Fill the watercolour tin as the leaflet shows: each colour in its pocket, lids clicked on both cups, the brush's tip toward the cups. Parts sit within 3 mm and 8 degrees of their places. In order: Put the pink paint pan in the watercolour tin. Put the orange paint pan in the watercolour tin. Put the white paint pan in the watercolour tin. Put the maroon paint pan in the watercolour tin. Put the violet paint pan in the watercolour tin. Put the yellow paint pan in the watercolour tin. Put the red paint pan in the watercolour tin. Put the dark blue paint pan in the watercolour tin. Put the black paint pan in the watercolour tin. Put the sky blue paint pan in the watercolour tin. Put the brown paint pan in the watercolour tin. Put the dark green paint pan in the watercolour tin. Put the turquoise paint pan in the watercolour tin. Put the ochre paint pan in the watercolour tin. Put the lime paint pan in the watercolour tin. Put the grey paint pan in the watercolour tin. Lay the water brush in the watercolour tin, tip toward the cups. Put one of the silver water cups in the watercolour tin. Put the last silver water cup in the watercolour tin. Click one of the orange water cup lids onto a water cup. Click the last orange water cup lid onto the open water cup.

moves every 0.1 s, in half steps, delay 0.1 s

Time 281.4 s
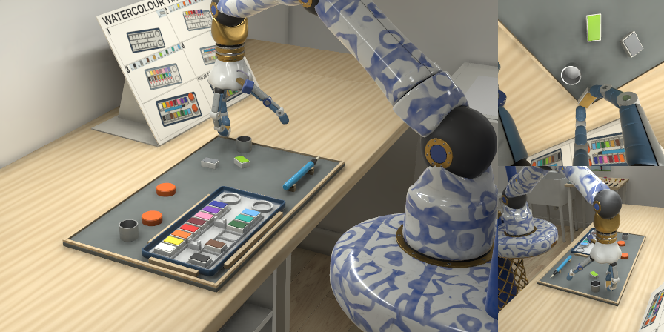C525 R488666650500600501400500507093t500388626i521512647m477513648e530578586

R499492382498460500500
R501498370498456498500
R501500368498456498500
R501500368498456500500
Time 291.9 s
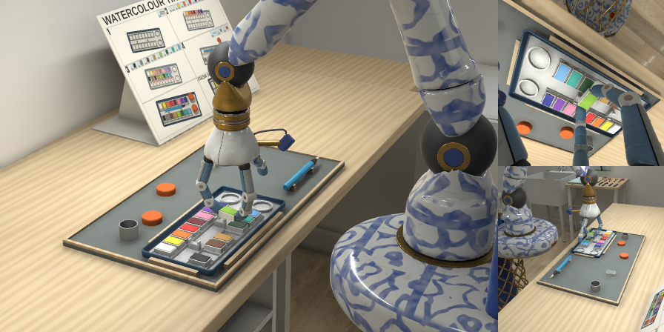C525 R492667558500600501456501410093t500388626i522514647m479512646e548547544

R499506492
hold
R500500500
hold
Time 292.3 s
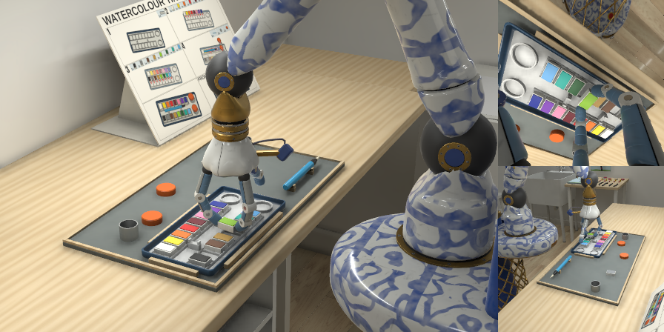C525 R492669556500600500457500410093t500388626i522514647m479512646e547547544

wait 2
R500502500500498500500
R502506500500492500500
R502510500500490500500
R502512500
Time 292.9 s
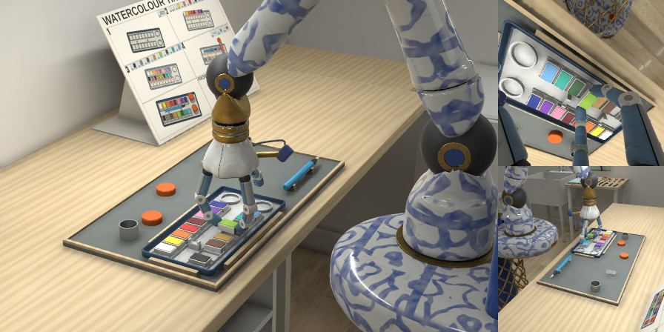C525 R492670556500600500461500408093t500388626i522514647m479512646e547548545

R502510500
R500506500
R500504500
hold
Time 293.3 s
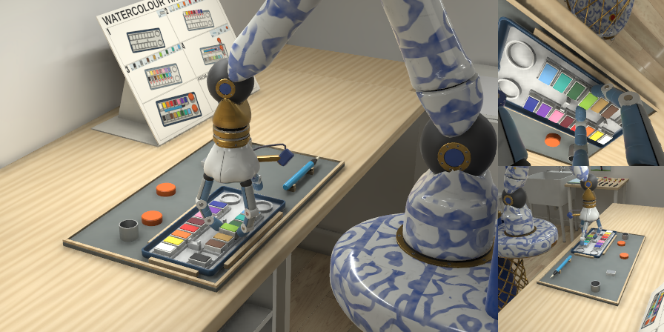C525 R492672556500600500462500408093t500388626i522514647m479512646e545548545

hold
hold
Ri503502500m490506500
Ri504503500m491505499
Ri506503500m492504498
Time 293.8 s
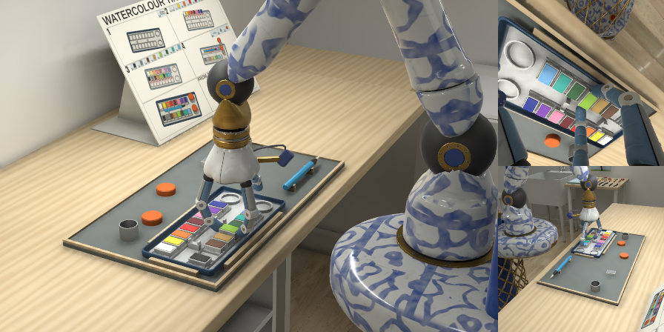C525 R492672556500600500462500408096t500388626i523515647m475514646e545548545

Ri502501500m494503499
Ri499499500m498501501
Ri497497500m501500502
Ri498498500
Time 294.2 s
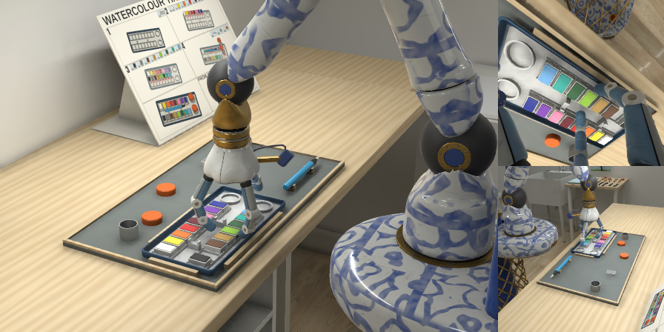C525 R492672556500600500462500408103t500388626i526516647m468518646e545548545

hold
hold
R500476500
R499456504
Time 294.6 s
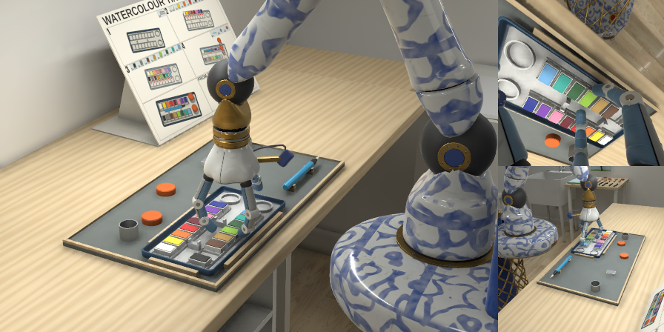C525 R492672556500600500462500408100t500388626i524515647m470517647e545548545

R497456528
R491470557
R485486591
R483496613500502500500
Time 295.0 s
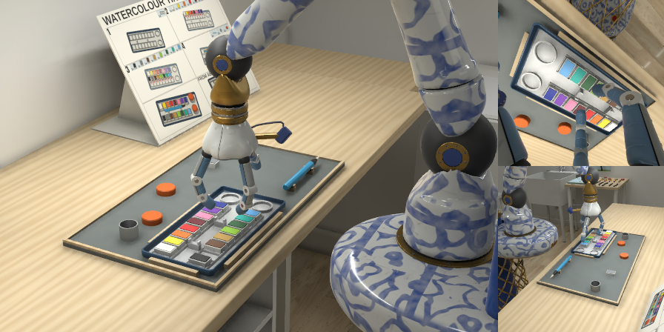C525 R490664567500600500462500408100t500388626i524515647m470517647e549547547

R481500625
R481500627
R481500625
R481498625502502500500
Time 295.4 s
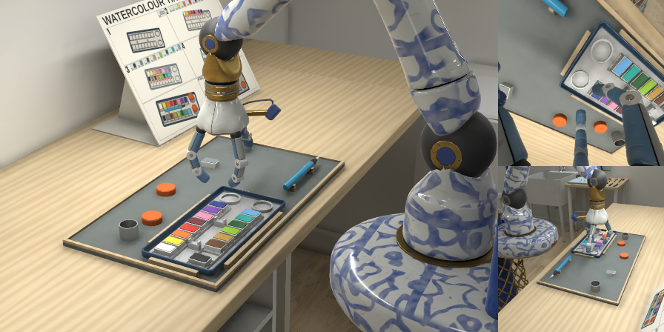C525 R487664589500600499461499408100t500388626i524515647m470517647e544551556

R481500625
R481500625
R483504613e471546552
R486508595
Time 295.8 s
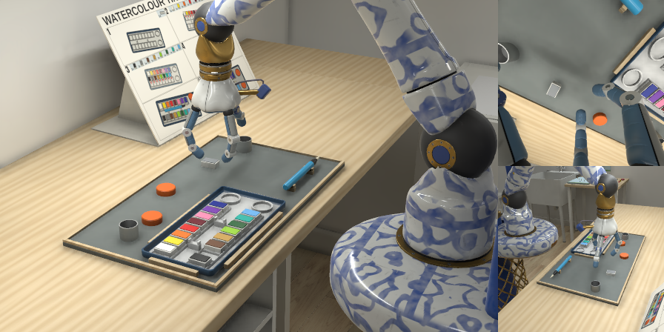C525 R483663615501600499460499408100t500388626i524515647m470517647e538559569

R489512567
R493514543
R494510521
R497504508502502500500
